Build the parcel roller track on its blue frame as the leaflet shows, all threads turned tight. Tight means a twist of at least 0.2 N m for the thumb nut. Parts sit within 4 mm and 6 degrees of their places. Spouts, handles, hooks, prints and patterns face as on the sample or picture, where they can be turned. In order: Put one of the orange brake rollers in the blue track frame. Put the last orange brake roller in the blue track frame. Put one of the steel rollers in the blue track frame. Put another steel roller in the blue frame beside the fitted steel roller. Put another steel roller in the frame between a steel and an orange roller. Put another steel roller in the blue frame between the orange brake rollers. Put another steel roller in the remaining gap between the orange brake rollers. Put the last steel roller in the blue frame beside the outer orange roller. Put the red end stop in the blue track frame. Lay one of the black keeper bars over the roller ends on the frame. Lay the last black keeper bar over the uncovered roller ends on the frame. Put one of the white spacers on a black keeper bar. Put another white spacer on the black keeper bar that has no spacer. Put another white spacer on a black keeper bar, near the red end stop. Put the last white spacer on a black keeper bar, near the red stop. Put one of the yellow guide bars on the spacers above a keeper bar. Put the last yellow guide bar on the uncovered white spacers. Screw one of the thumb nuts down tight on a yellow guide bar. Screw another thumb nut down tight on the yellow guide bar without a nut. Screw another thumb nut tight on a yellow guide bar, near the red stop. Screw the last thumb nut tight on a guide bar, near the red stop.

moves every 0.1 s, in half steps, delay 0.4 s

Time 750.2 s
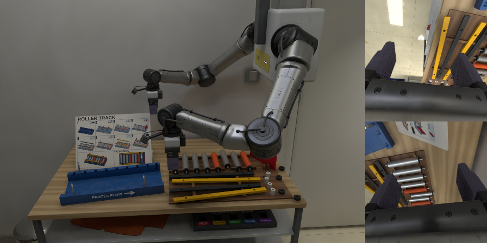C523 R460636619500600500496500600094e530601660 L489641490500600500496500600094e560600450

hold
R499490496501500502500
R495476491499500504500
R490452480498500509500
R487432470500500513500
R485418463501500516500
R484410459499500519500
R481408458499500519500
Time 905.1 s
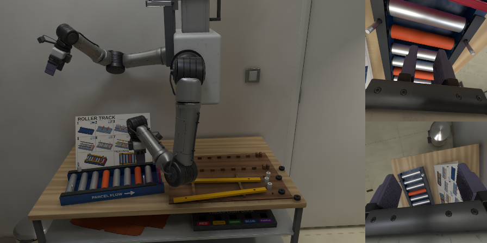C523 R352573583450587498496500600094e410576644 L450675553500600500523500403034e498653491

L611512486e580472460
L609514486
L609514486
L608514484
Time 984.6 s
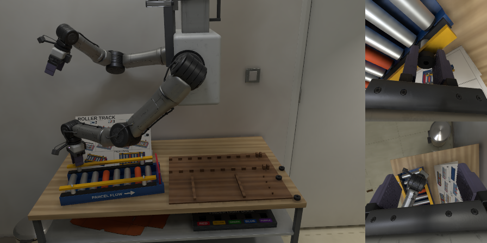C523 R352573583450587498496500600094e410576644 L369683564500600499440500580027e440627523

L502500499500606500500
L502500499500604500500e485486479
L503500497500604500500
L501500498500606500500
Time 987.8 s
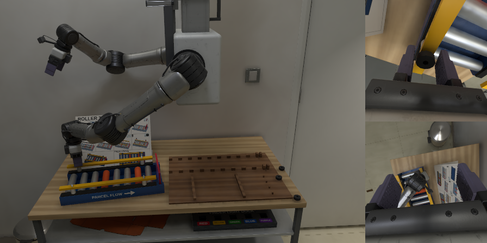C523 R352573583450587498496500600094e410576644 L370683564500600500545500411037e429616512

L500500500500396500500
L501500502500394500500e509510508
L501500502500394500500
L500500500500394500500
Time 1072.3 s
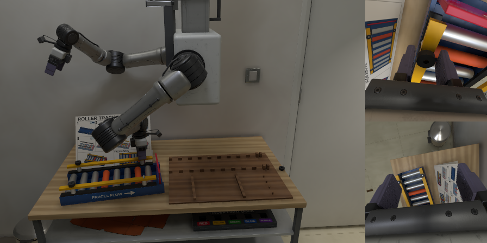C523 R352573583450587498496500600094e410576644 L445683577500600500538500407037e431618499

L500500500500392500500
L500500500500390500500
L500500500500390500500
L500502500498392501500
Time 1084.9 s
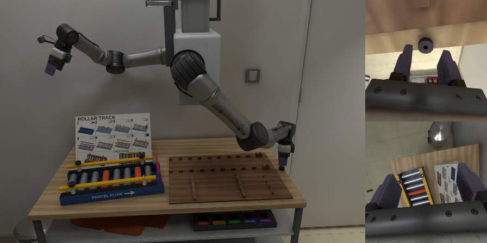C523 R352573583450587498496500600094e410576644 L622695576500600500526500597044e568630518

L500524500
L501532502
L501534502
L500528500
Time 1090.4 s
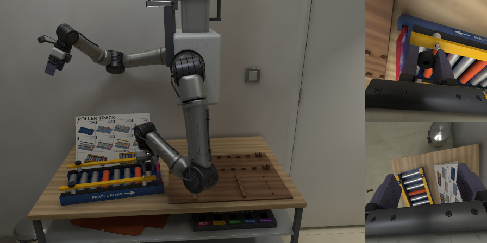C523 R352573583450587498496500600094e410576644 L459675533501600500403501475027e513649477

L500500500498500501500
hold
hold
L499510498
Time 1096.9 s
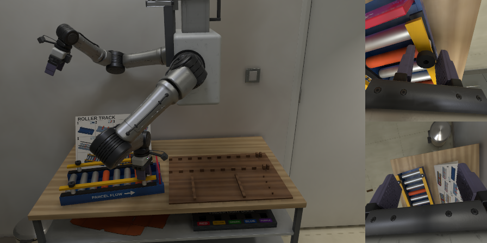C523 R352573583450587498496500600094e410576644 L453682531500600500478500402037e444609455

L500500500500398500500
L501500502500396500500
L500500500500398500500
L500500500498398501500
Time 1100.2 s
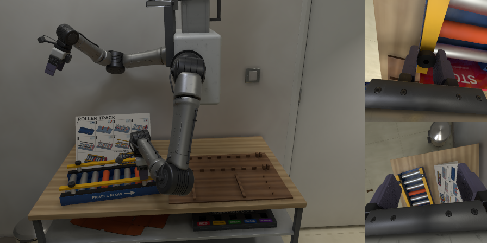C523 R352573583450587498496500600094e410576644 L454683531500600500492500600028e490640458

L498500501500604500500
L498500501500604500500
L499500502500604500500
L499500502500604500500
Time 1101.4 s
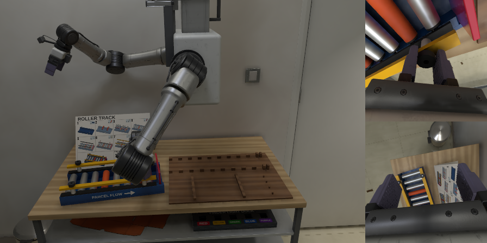C523 R352573583450587498496500600094e410576644 L453683531500600500578500437028e458620452

L500500500500602500500
L500500500500602500500
L500500500500604500500
L500500500500602500500
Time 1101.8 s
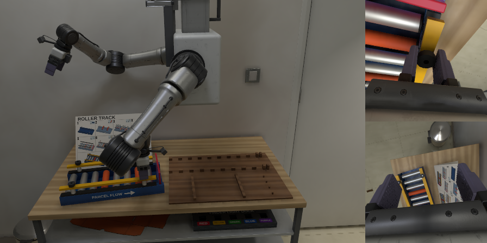C523 R352573583450587498496500600094e410576644 L453683531499600500512500401028e448613453

L500500500500602500500
L500500500500604500500
L500500500500602500500
L500500500498596501510
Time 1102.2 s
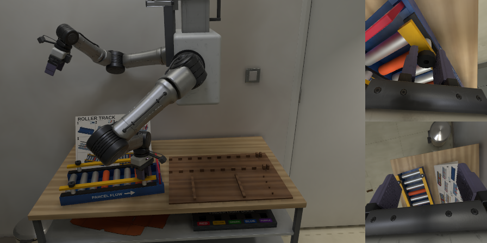C523 R352573583450587498496500600094e410576644 L453683531499600500447500415028e439605457

L499500498498560501509
hold
L499500498500502500500
hold
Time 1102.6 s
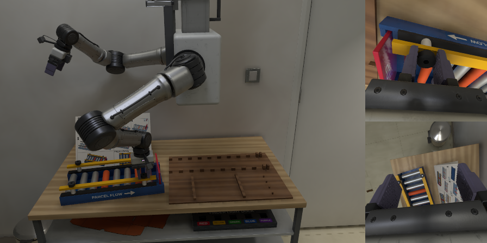C523 R352573583450587498496500600094e410576644 L453683531500600501401500486028e429595465

hold
L501500502500492500500
L500500500500456500500
L500500500500418500500
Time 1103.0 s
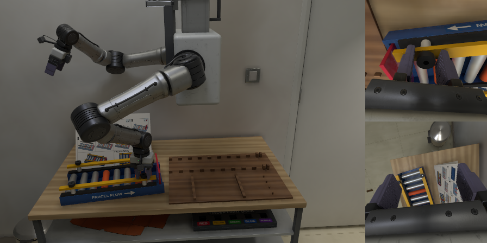C523 R352573583450587498496500600094e410576644 L453683531500600500401500513037e425591469

L502500499500400500500
L500500500500398500500
L500500500500398500500
L500502500500398500500
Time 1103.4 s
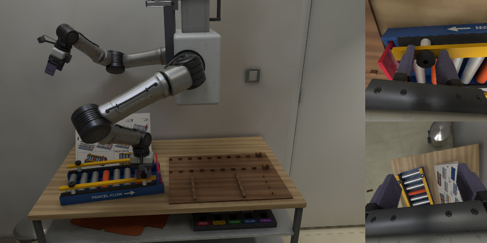C523 R352573583450587498496500600094e410576644 L453683531500600500400500499037e427593467

L500502500500398500500
L500500500500398500500
L500500500500396500500
L500500500500396500500
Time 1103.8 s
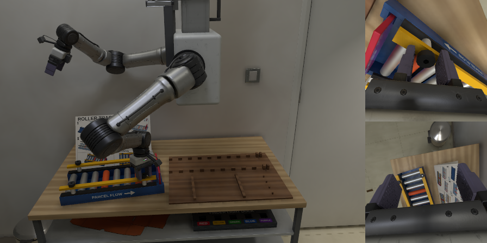C523 R352573583450587498496500600094e410576644 L453683531500600500428500431037e436602459

L500500500499398502500
L500500500498398501500
L500500500500398500500
L500502500500398500500
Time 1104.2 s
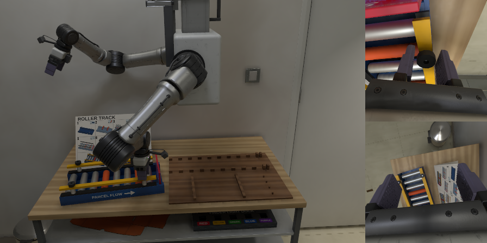C523 R352573583450587498496500600094e410576644 L453683531501600500497500400037e447611454

L501500502500398500500
L501500502500396500500
L500500500500398500500
L501500498500398500500
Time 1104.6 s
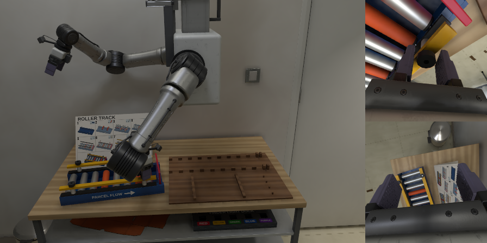C523 R352573583450587498496500600094e410576644 L453683531500600500568500426037e456618452

L500500500498398501500
L500500500498396501500
L501502502500396500500e543526510
L500502500501398502500
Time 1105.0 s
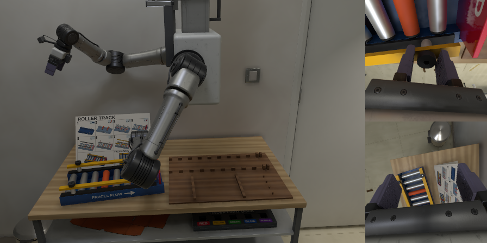C523 R352573583450587498496500600094e410576644 L453683531501600500600499495037e466625451

L500500500501398502500
L501500502500398500500
L501500502500398500500
L500500500500398500500
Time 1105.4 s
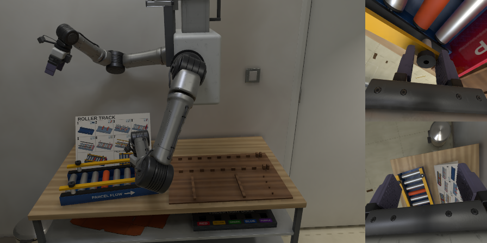C523 R352573583450587498496500600094e410576644 L453683531501600500575500566037e476632453

L500500500500396500500
L500500500500396500486e551528533
L500500500500398500500
L500500500498406501500
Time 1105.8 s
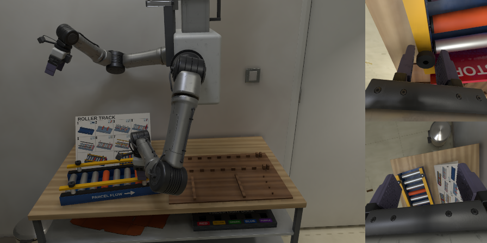C523 R352573583450587498496500600094e410576644 L453683531500600500517500598037e487638457

L502500499498440501500
hold
L501500502500498500500
hold
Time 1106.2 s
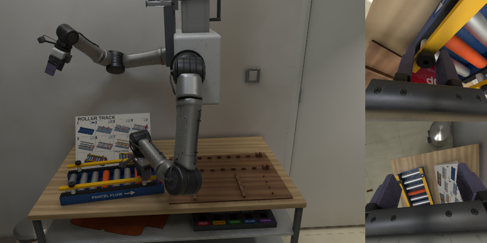C523 R352573583450587498496500600094e410576644 L453683531500600501436500577033e500644464

hold
hold
L501500502500544500500
L501500502500586500500
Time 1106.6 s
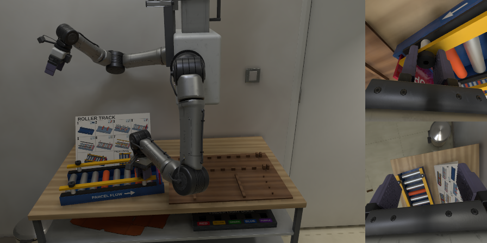C523 R352573583450587498496500600094e410576644 L453683531500600500417500556028e504646468

L501500502500604500500e436470454
L501500502500604500500
L501500502500604500500
L502500501500602500500
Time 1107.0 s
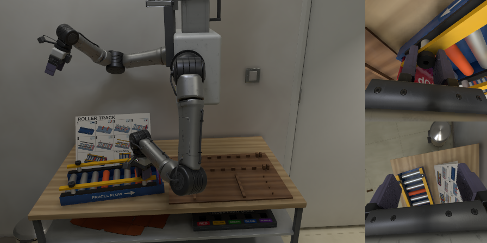C523 R352573583450587498496500600094e410576644 L453683531500600500432500573028e502646467

L502500499500602500500
L502500499500602500500
L502500499499602498500
L502500499499604498500e445468485
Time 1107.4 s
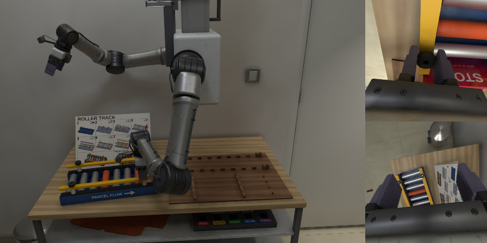C523 R352573583450587498496500600094e410576644 L453683531500600500503500600028e489639458

L502500499500604500500
L502500499500602500500
L499500498500602500500
L499500498500602500500
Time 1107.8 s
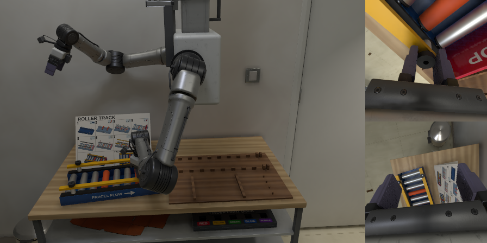C523 R352573583450587498496500600094e410576644 L453683531500600500571500570028e478633454

L499502498500604500500
L499502498500604500500
L499502498500602500500e451466502
L499502498500602500500
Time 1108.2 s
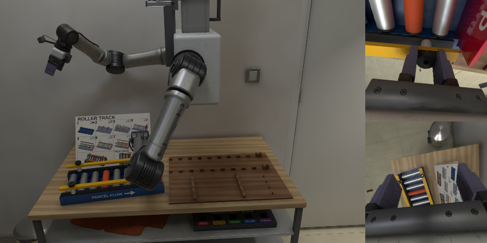C523 R352573583450587498496500600094e410576644 L453683532500600500600500500028e468627452

L498502499500602500500
L498502499500604500500
L498502499500602500500
L498502501501602502500
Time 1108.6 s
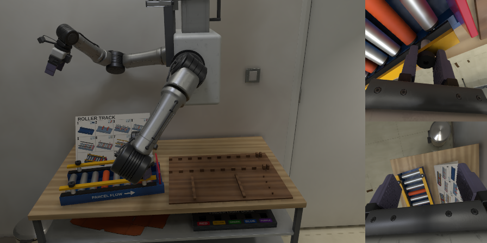C523 R352573583450587498496500600094e410576644 L453683531500600500572500430028e458620451

L498502501501602502500
L498502501500604500500
L498502501500604500500
L498502501501604502500
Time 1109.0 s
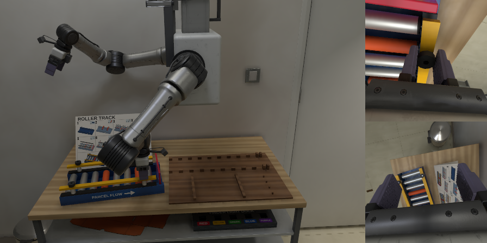C523 R352573583450587498496500600094e410576644 L454683531500600500503500400028e448613453

L498502501501602502500
L499502502500602500500
L499502502500604500500
L499502502500596500510
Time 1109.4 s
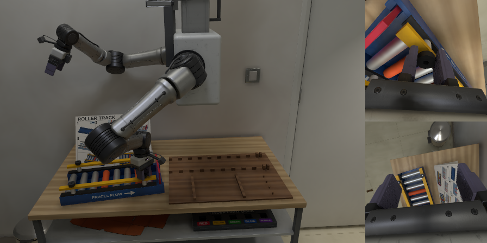C523 R352573583450587498496500600094e410576644 L453683531500600500432500427028e439605457

L499502502500560500509
L501502502500522500500
hold
L499500502500494500500
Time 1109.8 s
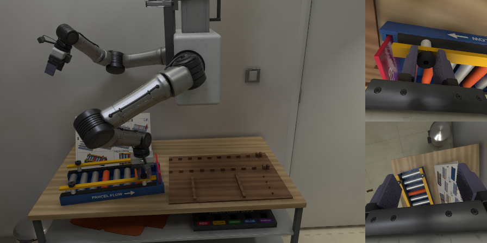C523 R352573583450587498496500600094e410576644 L453683531500600500400500494028e429595465

L499498502500458500500
L501498502500418500500
L502500499500398500500
L500502500501396502500
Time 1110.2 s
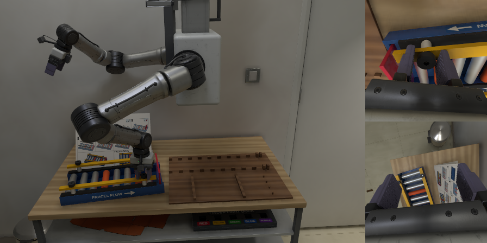C523 R352573583450587498496500600094e410576644 L453683531500600500401500512037e425592469

L500500500501398502500
L500500500500398500500
L500500500500398500500
L500502500500398500500
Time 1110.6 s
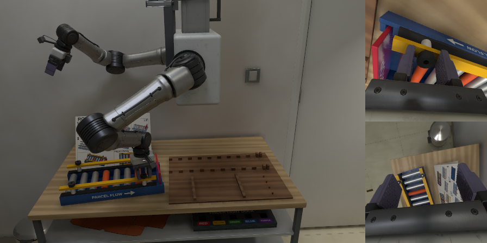C523 R352573583450587498496500600094e410576644 L453683531500600500411500454037e431598463

L500500500500398500500
L500500500500396500500
L500500500500398500500
L501502502500398500500
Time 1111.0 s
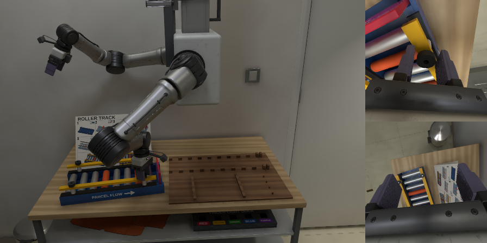C523 R352573583450587498496500600094e410576644 L453683531500600500468500405037e441607456

L500500500498396501500
L500500500498396501500
L500500500501398502500
L500500500501398502500
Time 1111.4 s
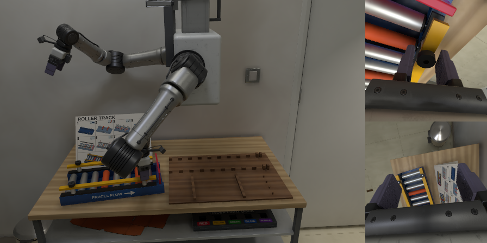C523 R352573583450587498496500600094e410576644 L453683531500600500544500410037e451615452

L500500500500398500500
L500502500500398500500
L501502502500398500500
L501500502500398500500
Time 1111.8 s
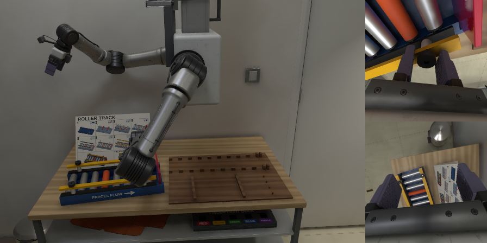C523 R352573583450587498496500600094e410576644 L453683531500600500594500467037e461622451

L500500500500396500500e543524510
L500500500500396500500
L500500500500398500500
L500500500500398500500
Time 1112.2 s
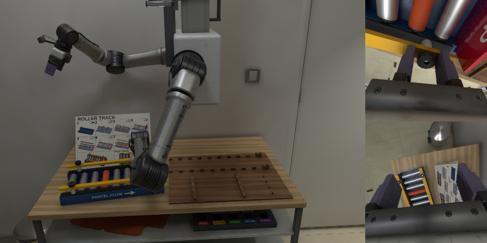C523 R352573583450587498496500600094e410576644 L453683531500600500591500542037e471629452

L500500500500398500500
L500500500498398501500
L502500501498398501500
L501500502500396500486e553528532
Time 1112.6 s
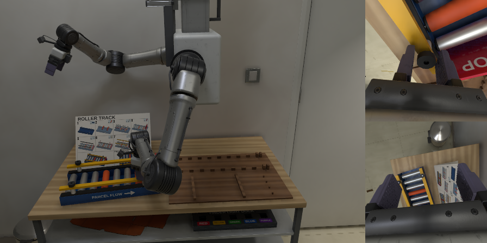C523 R352573583450587498496500600094e410576644 L453683531501600500536500593037e482635455

L500500500500396500500
L499500498498404501500
L502500499498442501500
L501500502501480502500
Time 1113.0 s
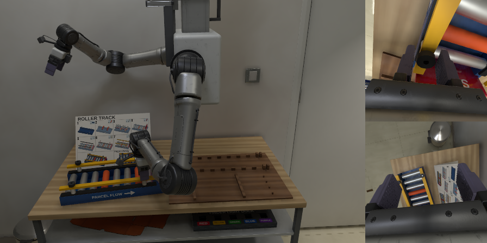C523 R352573583450587498496500600094e410576644 L453683531501600500461500592037e494641461

L500500500
hold
L500500500500502500495
hold
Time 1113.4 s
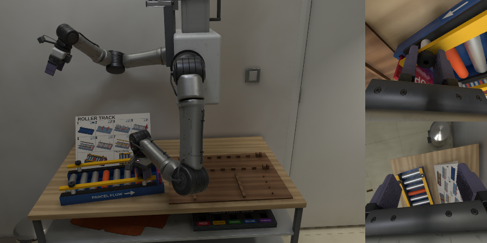C523 R352573583450587498496500600094e410576644 L453683531500600500418500557028e504646468

L500500500500500500500
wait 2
L500500500500544500500
L500500500500586500500
L500500500500604500500e436470454
L500500500500604500500
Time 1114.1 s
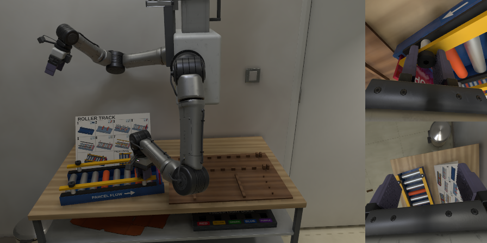C523 R352573583450587498496500600094e410576644 L453683531500600500418500557028e504646468

L500500500500604500500
L500500500500604500500
L500500500500604500500
L500500500500604500500
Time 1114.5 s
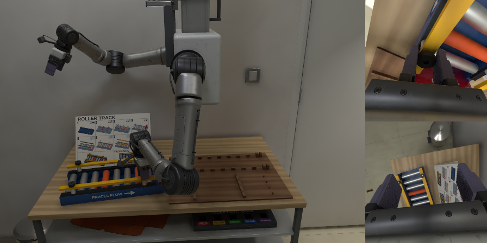C523 R352573583450587498496500600094e410576644 L453683531500600500465500594028e496642462

L500500500500604500500e444468481
L500500500500604500500
L500500500500604500500
L500500500500604500500
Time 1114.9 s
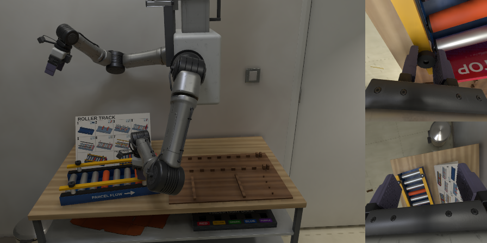C523 R352573583450587498496500600094e410576644 L453683531500600500541500591028e484636456

L500500500500604500500
L500500500500606500500
L500500500500606500500
L500500500500606500500e450464500
